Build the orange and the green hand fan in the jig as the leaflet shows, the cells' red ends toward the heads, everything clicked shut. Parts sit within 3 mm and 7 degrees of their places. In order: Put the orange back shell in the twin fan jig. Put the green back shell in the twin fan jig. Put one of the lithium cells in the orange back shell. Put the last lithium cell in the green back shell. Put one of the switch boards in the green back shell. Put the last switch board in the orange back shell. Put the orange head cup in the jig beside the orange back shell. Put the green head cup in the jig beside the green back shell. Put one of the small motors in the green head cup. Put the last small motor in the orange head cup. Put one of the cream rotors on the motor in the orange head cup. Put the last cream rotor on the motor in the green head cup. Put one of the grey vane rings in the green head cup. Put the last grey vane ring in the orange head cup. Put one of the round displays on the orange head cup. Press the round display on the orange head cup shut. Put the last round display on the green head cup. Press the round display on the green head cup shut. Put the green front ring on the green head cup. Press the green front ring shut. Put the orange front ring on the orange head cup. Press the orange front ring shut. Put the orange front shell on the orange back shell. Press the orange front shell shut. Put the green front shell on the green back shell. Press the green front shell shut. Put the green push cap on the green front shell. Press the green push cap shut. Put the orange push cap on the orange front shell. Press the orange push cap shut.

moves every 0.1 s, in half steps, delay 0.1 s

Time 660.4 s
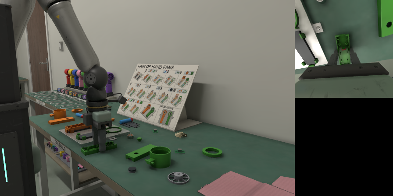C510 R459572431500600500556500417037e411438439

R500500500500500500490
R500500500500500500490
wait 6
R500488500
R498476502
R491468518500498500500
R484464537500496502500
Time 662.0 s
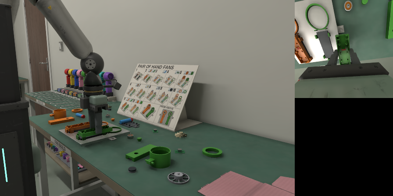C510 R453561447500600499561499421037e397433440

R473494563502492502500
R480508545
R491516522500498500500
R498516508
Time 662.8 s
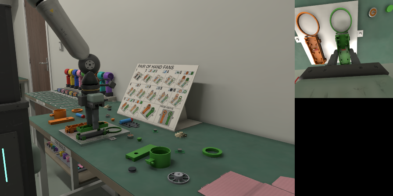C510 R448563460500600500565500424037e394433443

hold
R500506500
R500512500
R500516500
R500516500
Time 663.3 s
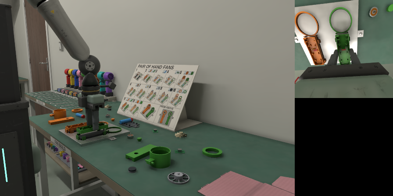C510 R448564460500600500565500424037e396433444

R498512498
R498506498
R498506498
R500506500
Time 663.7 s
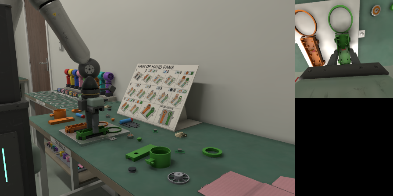C510 R447567459500600500565500424037e397434445

R500508500
R500506500
R500504498
hold
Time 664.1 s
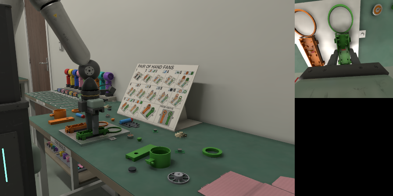C510 R447568459500600500565500424037e398434446

hold
R500502500500500500511
hold
hold
hold
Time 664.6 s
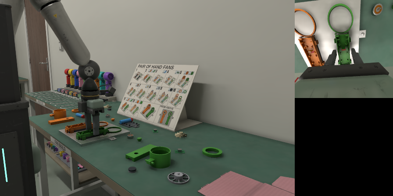C510 R447568459500600500565500424048e399434446

R502492500
R502480500
R507468512
R518462533
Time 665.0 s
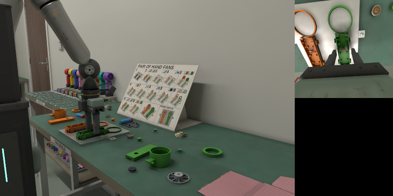C510 R448566459500600500565500424048e397434445

R533468560
R548482584e530514533
R557494599500500500484
R561500601
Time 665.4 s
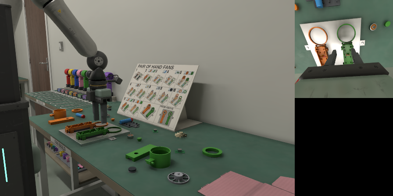C510 R454560472500600500565500424048e398434448

R559504603
R559508603502502500500
R551512594
R544516576
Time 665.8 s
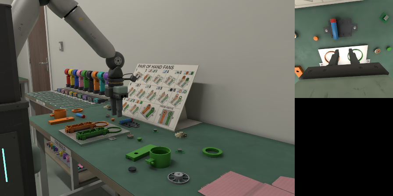C510 R468560494500600500565500424032e408442462

R533518554
R520522531
R509518514
R502508504
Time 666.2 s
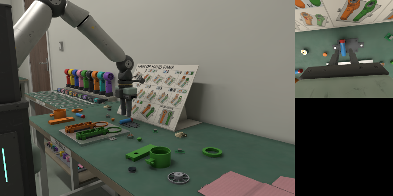C510 R475564507500600500565500424032e415449470

hold
hold
hold
R498506500
R498510500500498500500
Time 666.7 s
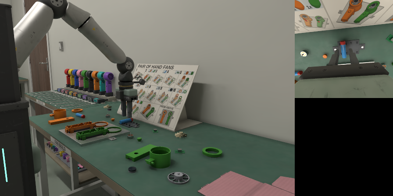C510 R475565507500600500565500424032e415450471

R498514498
R498516498500498500500
R498516500
R500512500
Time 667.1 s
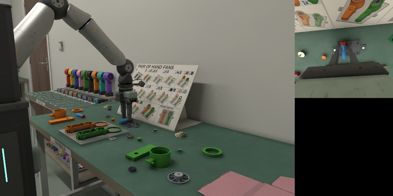C510 R475568507500600500566500425032e416451471

R500508500
R500506500
hold
hold
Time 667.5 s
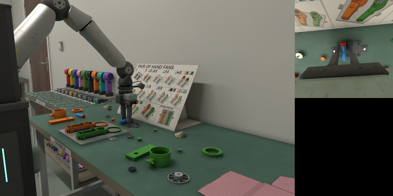C510 R475570507500600500566500425032e417452472

R500500500500500500468
hold
hold
hold
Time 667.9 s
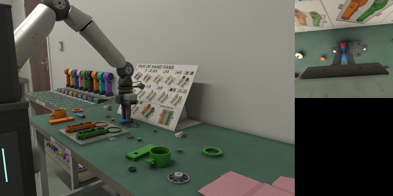C510 R475570507500600500566500425017e417452472

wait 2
R500488500
R496476498
R481466487
R461462474
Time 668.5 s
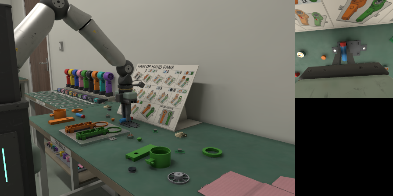C510 R475568507500600500566500425017e416451471

R438462459
R419468448
R411474440
R409476438
